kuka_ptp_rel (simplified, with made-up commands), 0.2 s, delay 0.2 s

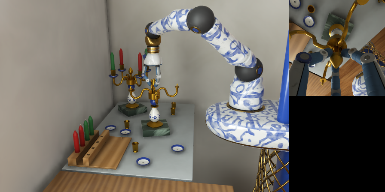R joints -47 50 -86 106 53 77 119, 483 -67 1057, 0 1 -100, -99 -15 0, 25, tips 0 -19 147, 15 11 147, -22 9 148. Torso joints 587. Base. Camera 258 1178 1395, 21 -93 -30, -98 -21 -3

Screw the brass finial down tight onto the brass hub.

PTP_REL {A1 1.26, A2 -4.79, A3 4.78, A4 0.02, A5 -4.84, A6 -3.59, A7 -19.99}
GRIP(32.4)
SET_thumb({thumb_x 0.0, thumb_y -2.8, thumb_z -0.8})
SET_index({index_x 1.7, index_y 1.4, index_z 0.0})
SET_middle({middle_x -2.4, middle_y 1.3, middle_z 0.2})
